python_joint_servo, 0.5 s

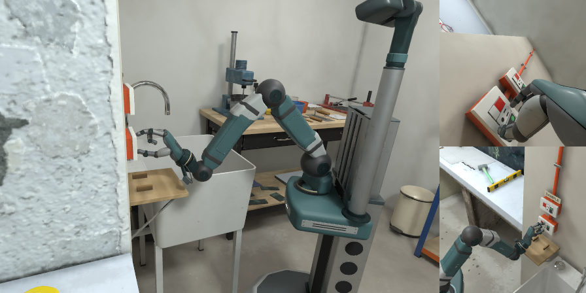R joints -22 34 113 -95 0, 659 252 149, 93 37 0, 0 0 100, 27, tips 15 17 124, 15 74 125, 7 44 74. Torso joints 492. Base. Camera 290 1027 437, 14 -93 -33, -98 -16 6
arm.servo_j([-0.375, 0.594, 1.979, -1.652, -0.001])
arm.gripper.move(0.027)
arm.move_thumb(0.015, 0.017, 0.124)
arm.move_index(0.015, 0.074, 0.125)
arm.move_middle(0.007, 0.044, 0.074)
torso.move(0.492)
base.move(0.000, 0.000, 0.000)

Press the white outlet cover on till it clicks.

arm.servo_j([-0.383, 0.638, 1.898, -1.612, -0.007])
arm.gripper.move(0.031)
arm.move_thumb(0.015, 0.015, 0.124)
arm.move_index(0.015, 0.079, 0.125)
